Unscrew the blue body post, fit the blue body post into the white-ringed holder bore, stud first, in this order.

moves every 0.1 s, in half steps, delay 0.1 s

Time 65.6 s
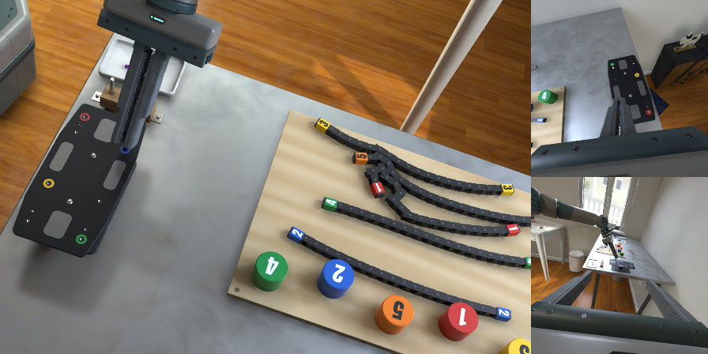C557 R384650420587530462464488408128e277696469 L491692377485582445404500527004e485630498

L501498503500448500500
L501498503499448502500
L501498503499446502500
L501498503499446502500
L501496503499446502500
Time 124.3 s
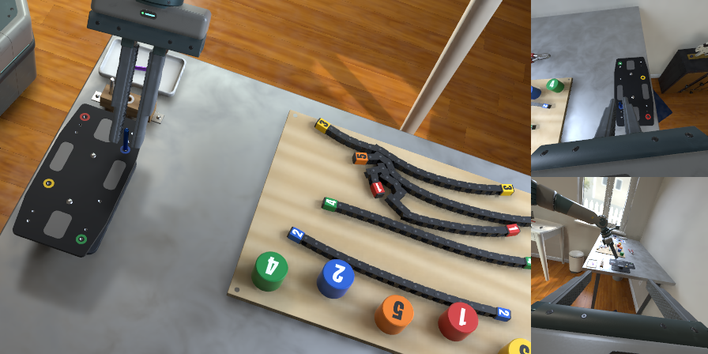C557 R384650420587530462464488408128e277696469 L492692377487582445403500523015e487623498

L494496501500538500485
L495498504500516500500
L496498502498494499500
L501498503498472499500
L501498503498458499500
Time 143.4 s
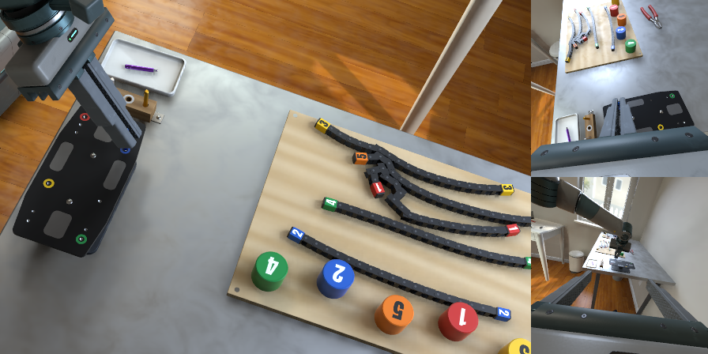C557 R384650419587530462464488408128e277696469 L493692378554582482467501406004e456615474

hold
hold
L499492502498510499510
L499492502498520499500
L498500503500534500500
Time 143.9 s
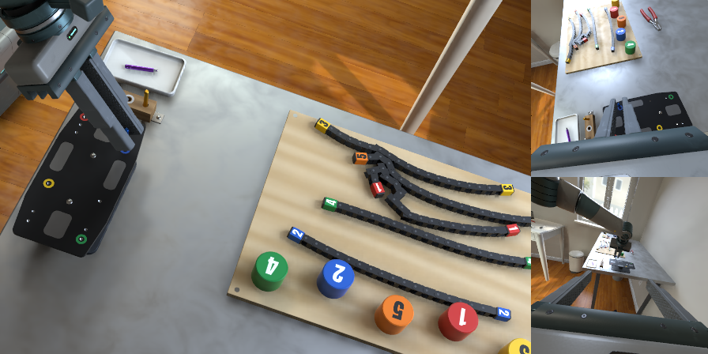C557 R383650420587530462464488408128e277696469 L493690378553582478462500407014e458613475

L498504503500544500500e563478535
L499502502500550500500
L496500502500554500500
L496498502500554500500
L496500502499554502500
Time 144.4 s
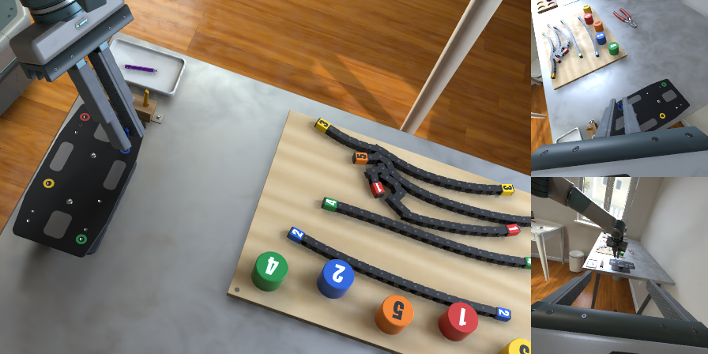C557 R384650420587530462464488408128e277696470 L493691377545582464436501423014e471608483

L496500502501554503500
L497500501499554502500
L497498501500556500500
L494498501500556500500
L496498502500556500500
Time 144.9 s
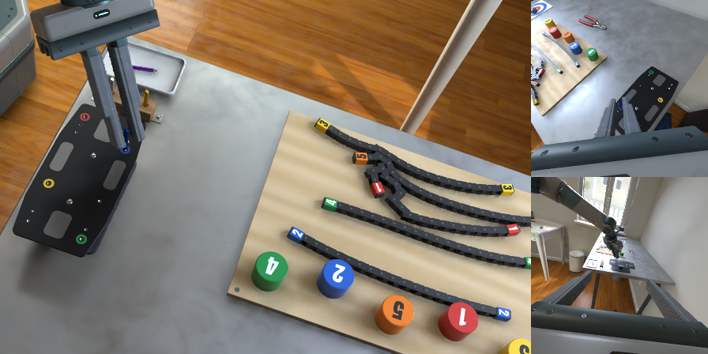C557 R384650420587530462464488408128e277696470 L492691377526582449411501455014e482608492

L496498502499554502500
L496498502499554502500
L496498502499554502500
L496496500500556500500
L496498502500556500500
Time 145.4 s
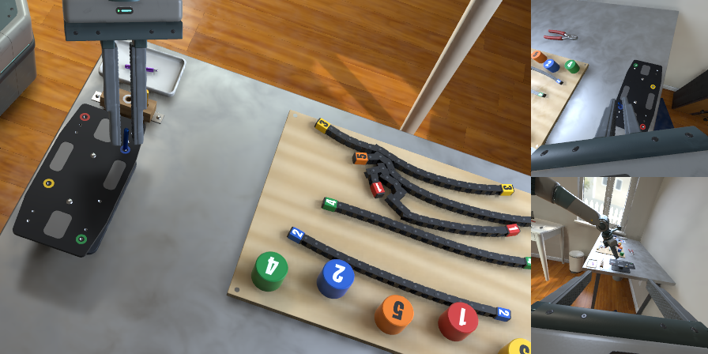C557 R384650420587530462464488408128e277696470 L492692377508582444401500486014e488612498

L496498502500556500500
L496498502497554501500
L494498501497554501500
L493498503498554499500
L493498503500548500500
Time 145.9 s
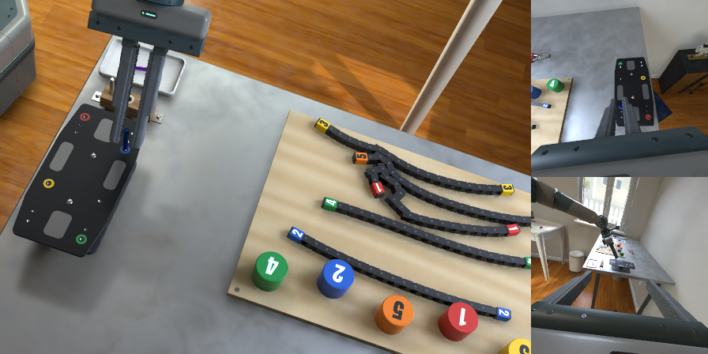C557 R384650420587530462464488408128e277695470 L491692377487582444403500523014e487620498

L493498503500538500485
L496498502500516500500
L496496502498496499500
L501496503498474499500
L501496503498458499500
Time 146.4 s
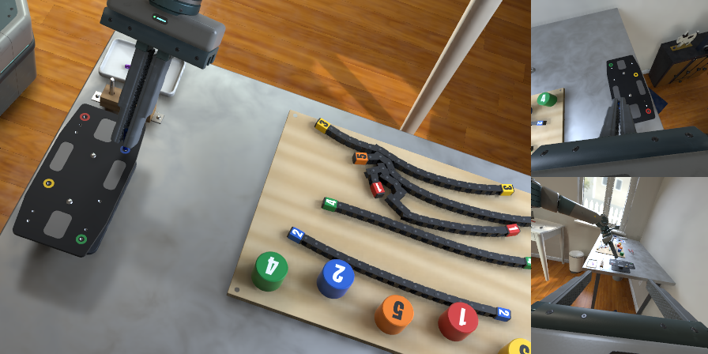C557 R384650420587530462464488408128e277696470 L491692377483582445405500530004e485622496

L502496501500450500500
L502496501500446500500
L502496501500446500500
L502496501499446502500
L501496503499446502500e486458482
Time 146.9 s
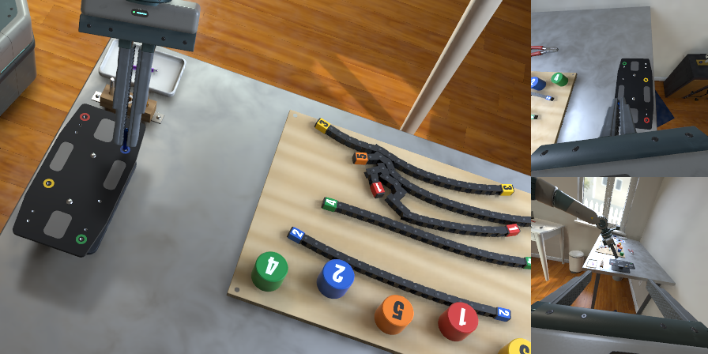C557 R384650420587530462464488408128e277696470 L491692377502582443400500498004e488614498

L501496503499446502500
L501496503500446500500
L502496504500446500500
L502496504500446500500
L502494504497446501500
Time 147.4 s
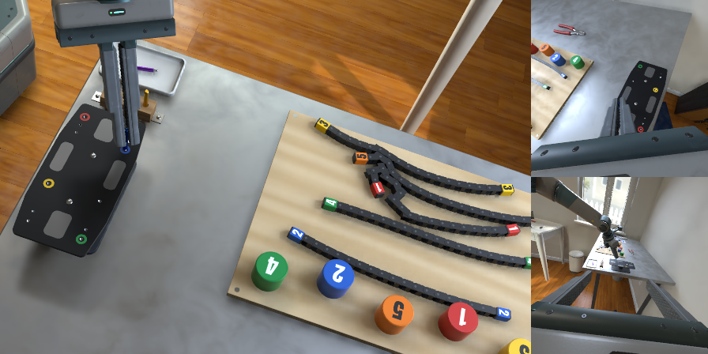C557 R384650420587530462464488408128e277696469 L492692377522582448408500462004e484608493

L502494504497446501500
L502494504497446501500
L501494503500446500500
L501494503498446499500
L501492503498444499500
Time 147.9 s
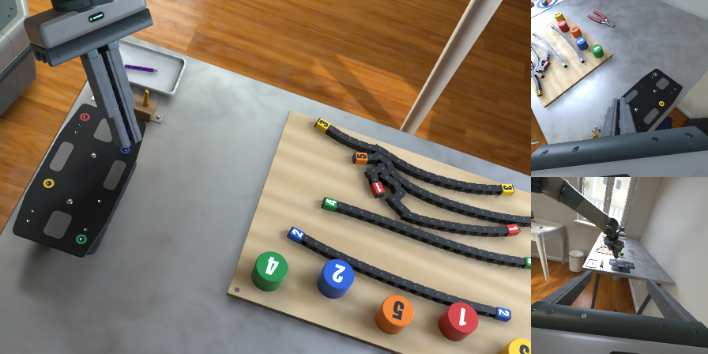C557 R384650420587530462464488408128e277696469 L492692377539582459428500431004e475607485

L501492503498446499500
L502492504498446499500
L500490504498448499500
L500490504497454498500
L500490504497462498500
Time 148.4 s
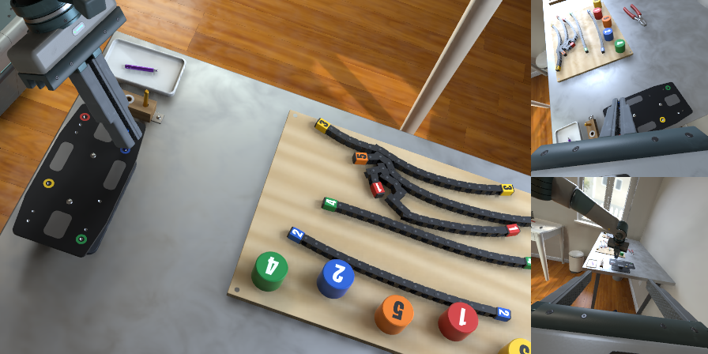C557 R384650420587530462464488408128e277696469 L493692378551583476457501410004e461612476

L500490504498474499500
hold
hold
hold
hold
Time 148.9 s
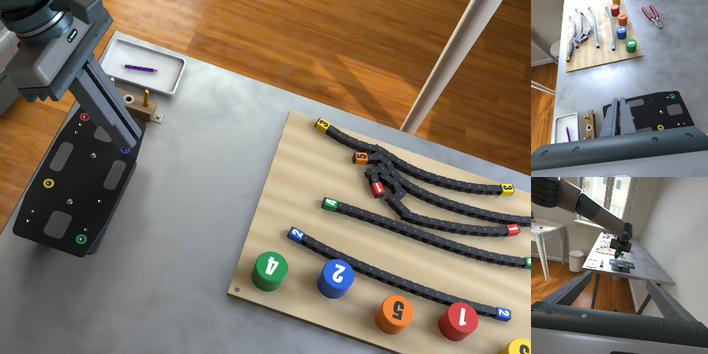C557 R384650420587530462464488408128e277696469 L493692378554583482468501405004e455614473

hold
L499490502498510499510
L499490502498520499500
L497490501498534499500
L496502502500544500500
L499504502500552500500
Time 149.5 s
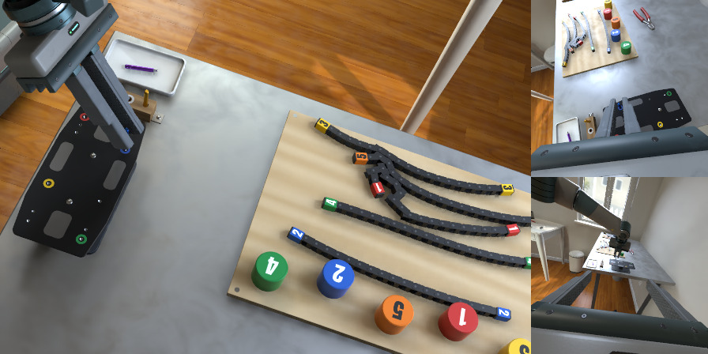C557 R383650420587530462464488408128e277696469 L493691378550582473452500412014e462611477

L497502501500554500500e565480543
L496500502500556500500
L496498502499554502500
L496498502499554502500
L496498502499554502500
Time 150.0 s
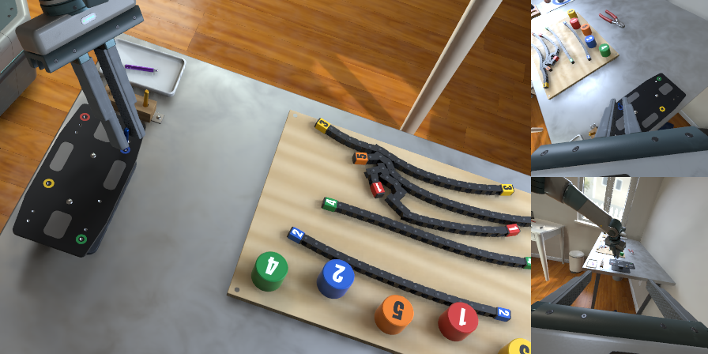C557 R384650420587530462464488408128e277696469 L492691377539582457426500433014e476607486

L496500502500556500500
L496500502500556500500
L496498502500556500500
L497498501499554502500
L497498501499554502500
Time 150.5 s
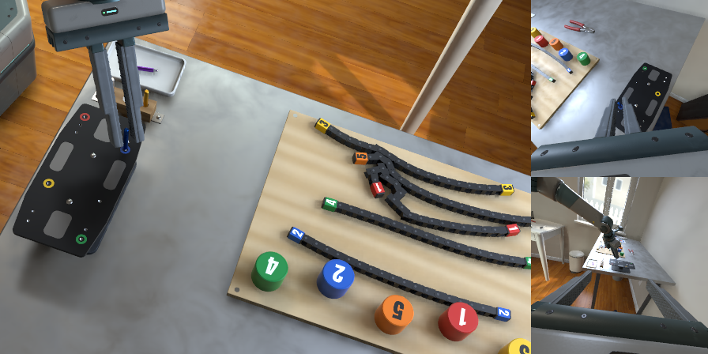C557 R384650420587530462464488408128e277696469 L492691377520582447406501465014e485608494

L496498500499554502500
L496498502500554500500
L494498501500556500500
L496496502500556500500
L496498502500556500500
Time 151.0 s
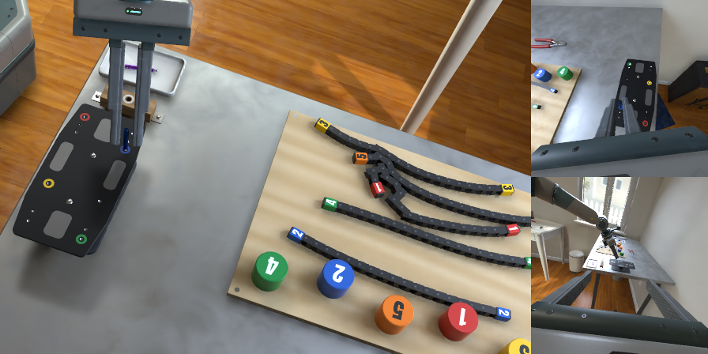C557 R384650420587530462464488408128e277696469 L492692377499582443400500501014e488614498

L493498503498556499500
L493498503498554499500
L493498503497548501500
L495498504500538500485
L496498502500516500500
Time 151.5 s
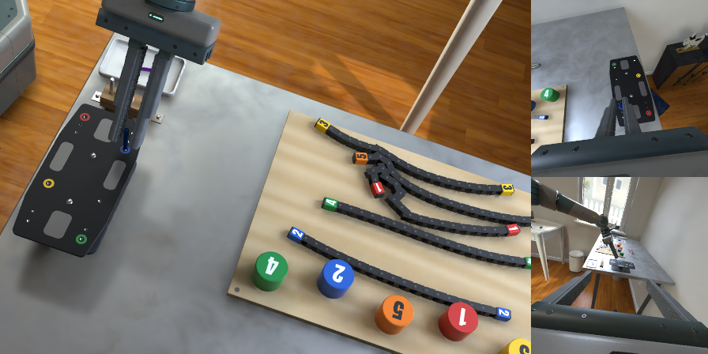C557 R384650420587530462464488408128e277696469 L491692377479582447407500536005e485622496

L498498503500494500500
L501498503500472500500
L501498503498458499500
L502498501498450499500
L502498501500448500500
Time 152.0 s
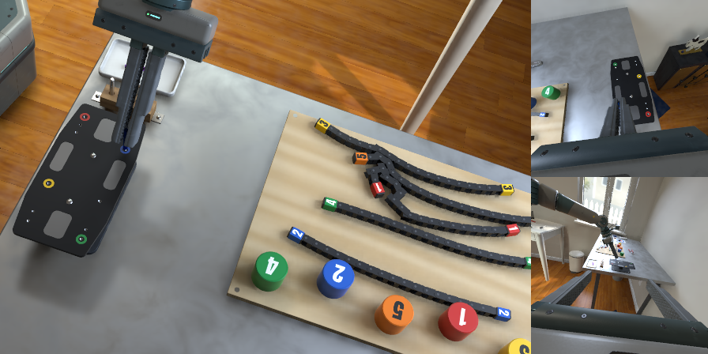C557 R384650420587530462464488408128e277696469 L491692377491582443401500516004e488619498

L502498501500448500500
L502498501500446500500e490456486
L501498503500446500500
L502498504499446502500
L502498504499446502500
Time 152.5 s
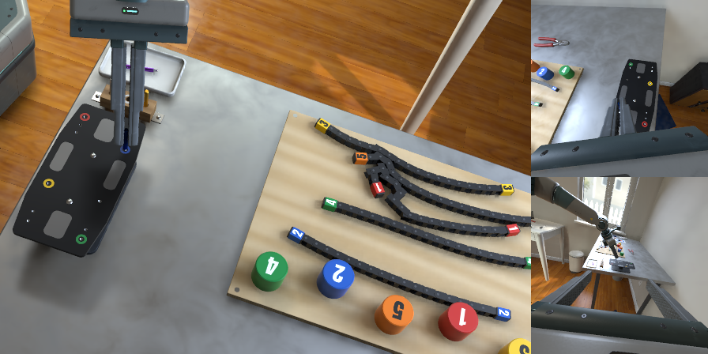C557 R384650420587530462464488408128e277696469 L492692377512582444402500479004e487610497

L502496504499446502500
L502496504500446500500e459480460
L502496504500446500500
L501496503500444500500
L502496504499444502500
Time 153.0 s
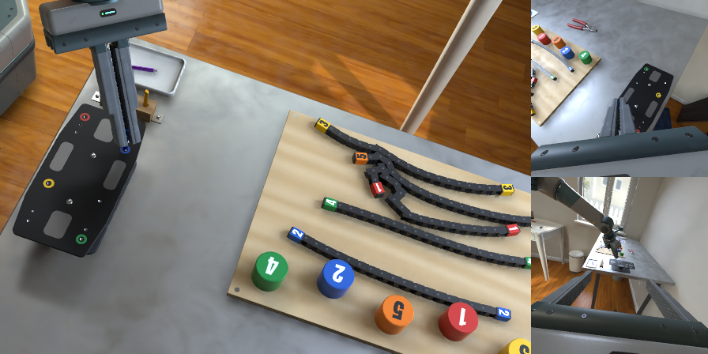C557 R384650420587530462464488408128e277696469 L492692377530582451414500449004e480606490

L502496504499446502500
L502494504497446501500
L501494503498446499500
L500494504498446499500
L500492504498446499500
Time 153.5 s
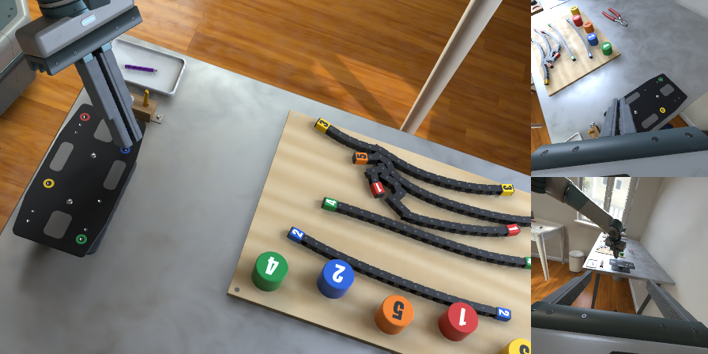C557 R384650420587530462464488408128e277696469 L493692377545582466439500421004e469607481

L500492504498448499500
L500492504498454499500
L500490504498462499500
L500490504498476499500
hold
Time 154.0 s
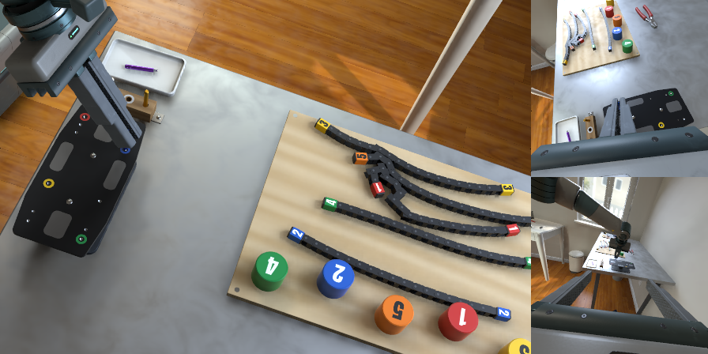C557 R384650419587530462464488408128e277696469 L493692378553582481465501406004e456612474

hold
L499490502498498499500
hold
hold
hold
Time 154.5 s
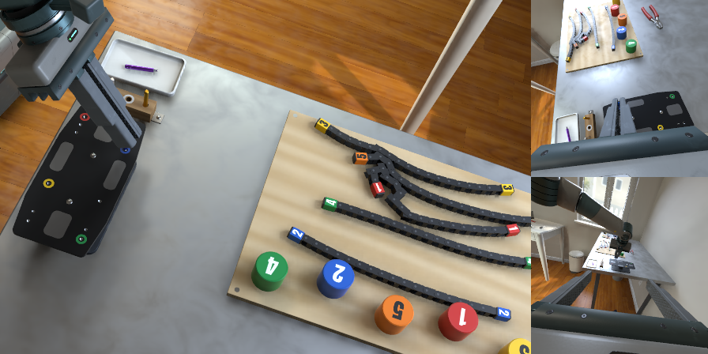C557 R384650420587530462464488408128e277696469 L493692378554583482468501405004e454613473

L499492502498510499510
L499492502498520499500
L497494501498534499500
L498502503500544500500
L497502501500552500500
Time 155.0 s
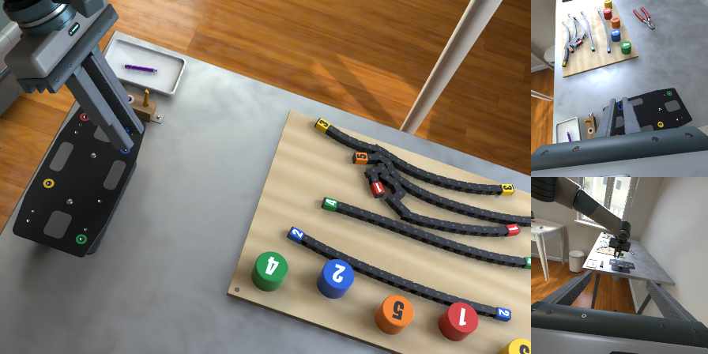C557 R383650420587530462464488408128e277696469 L493691377551582474455500411014e462610477

L496500502500554500500e567476544
L496500502500554500500
L496498502499554502500
L496500502499554502500
L496500502499556502500
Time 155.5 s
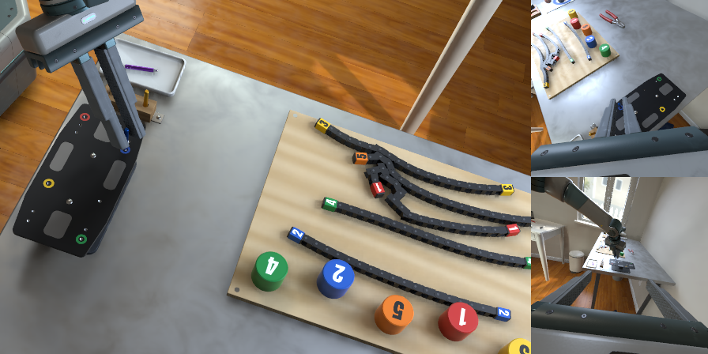C557 R384650420587530462464488408128e277696469 L492691377539582458426500433014e475605486

L497498501500556500500
L497498501500556500500
L496498502500554500500
L494498501499554502500
L494498501499554502500
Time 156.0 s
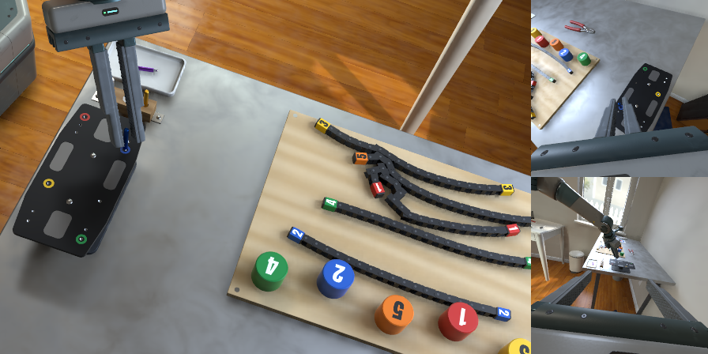C557 R384650420587530462464488408128e277696469 L492691377520582447406501465014e484607494

L496498502499554502500
L496498502500556500500
L496498502500556500500
L496498502500556500500
L496498502500556500500
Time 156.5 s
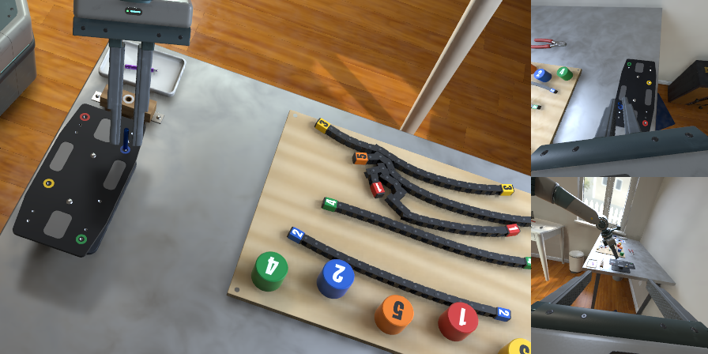C557 R384650420587530462464488408128e277696469 L492692377499582443400500501014e488614498

L494498501500556500500
L493498503498554499500
L493498503497548501500
L495498504497538501485
L496496502500516500500
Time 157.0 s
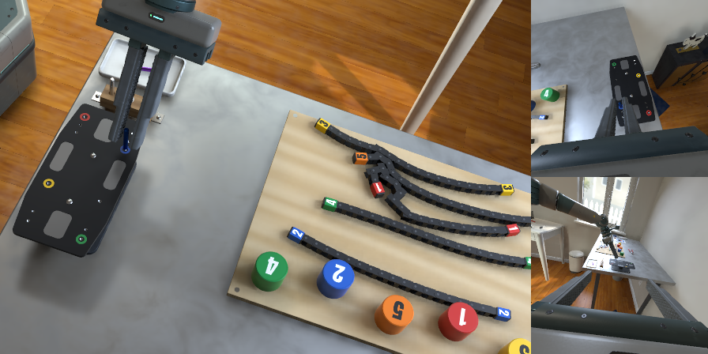C557 R384650420587530462464488408128e277696469 L491692377480582446406500535006e485621495

L498498503500494500500
L501498503500472500500
L501498503498458499500
L502498504498450499500
L502498504500448500500
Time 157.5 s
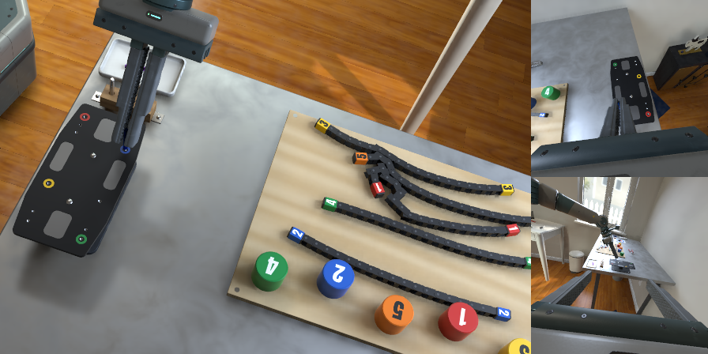C557 R384650420587530462464488408128e277696469 L491691377489582443402500520004e488618498

L503498502500446500500
L501498503502446501500e487452483
L501498503500446500500
L501498503500446500500
L502498504499446502500
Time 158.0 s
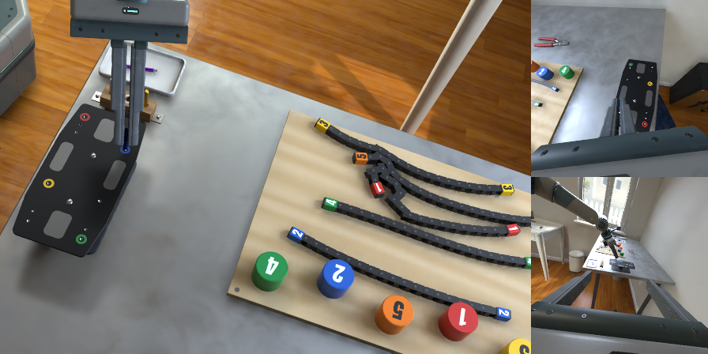C557 R384650420587530462464488408128e277696469 L492692377512582444402501480004e486609496

L502496504499446502500
L502496504499446502500
L502496504500446500500
L502496504500444500500
L502496504500444500500
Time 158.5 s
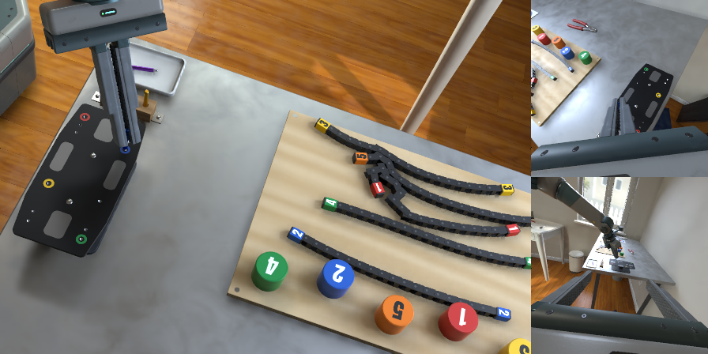C557 R384650420587530462464488408128e277696469 L492692377530582451414500449004e480604490

L502496504500446500500
L502494504499446502500
L500494504498446499500
L500494504498446499500
L500492504498446499500
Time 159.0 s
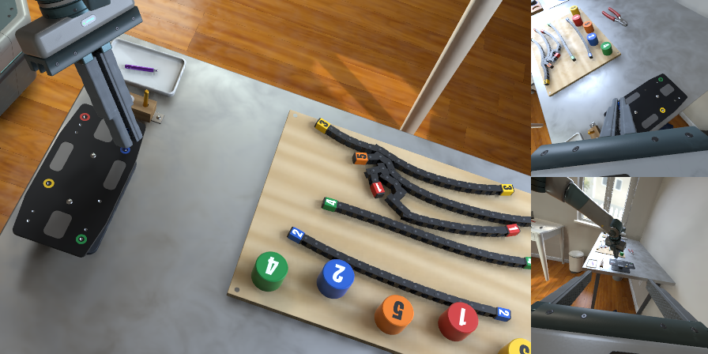C557 R384650420587530462464488408128e277696469 L493692378547582467442501419004e469606481

L500492504498448499500
L500492504498454499500
L500490504498462499500
L500490504498476499500
hold
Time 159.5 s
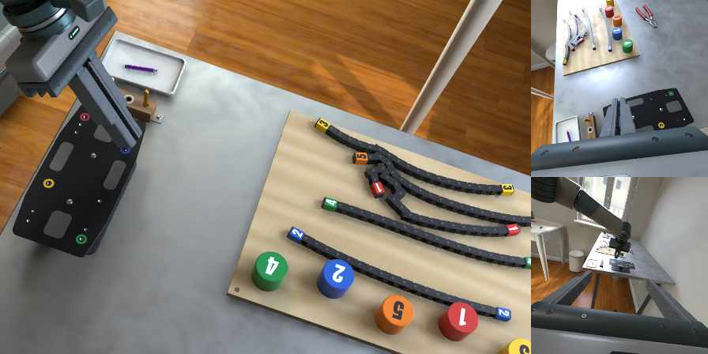C557 R384650419587530462464488408128e277696469 L493692378553582481466501406004e456612474

hold
L498490503498498499500
hold
hold
L499492502498510499510
